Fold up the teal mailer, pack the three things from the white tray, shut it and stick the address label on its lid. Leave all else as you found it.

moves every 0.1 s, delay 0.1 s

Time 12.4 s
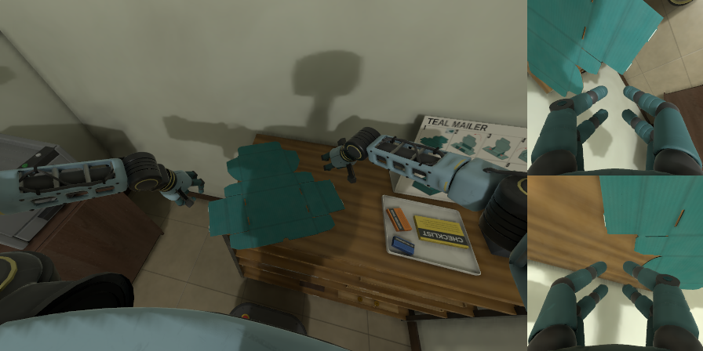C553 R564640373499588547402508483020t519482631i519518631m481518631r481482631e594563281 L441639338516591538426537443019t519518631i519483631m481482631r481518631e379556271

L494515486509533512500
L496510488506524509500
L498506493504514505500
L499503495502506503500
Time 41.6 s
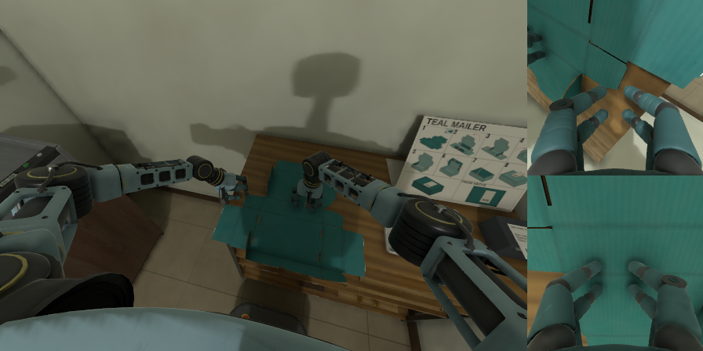C553 R540668347500600500402500521035t519475632i519525631m481527632r481474632e570584284 L477665357550585517415552488020t519518631i519482631m481482631r481518631e406580300

Rt500497501 L513505497
L516504496
Rm500495500r500501500 L515503497t500504501
L512502497
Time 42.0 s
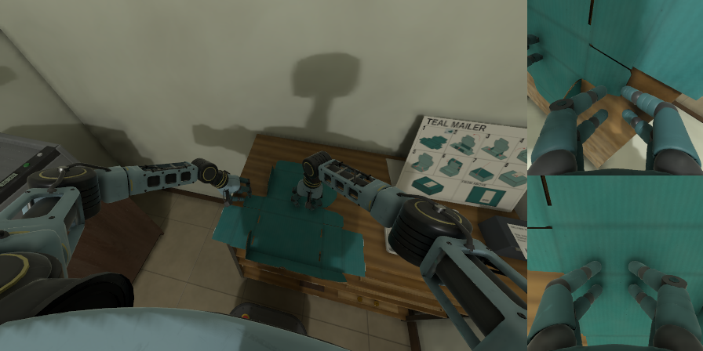C553 R540668348500600500402500522035t519474632i519525631m481527631r481473631e570584284 L481667356549585517415551488017t519515630i519482631m481482631r481518631e408581301

Rt499498500 L511502498t500503501
Ri500507501m500496499 L509499498t500502502
L509495498500500499500
L508493498t501498501
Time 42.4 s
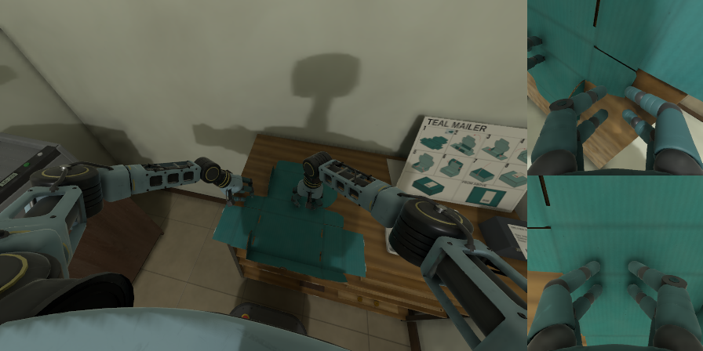C553 R540668347500600500402500522036t519473631i519525631m481525631r481474631e571584284 L483666356549586517415551488023t518521631i519482631m481482631r481518631e409581301

Rt500499501m500497500r500501500 L507491498500500498500
L507487498500500496500t502492499
L509482497500500494500t502490498
Rm500499500 L512478496501500492500t502488497
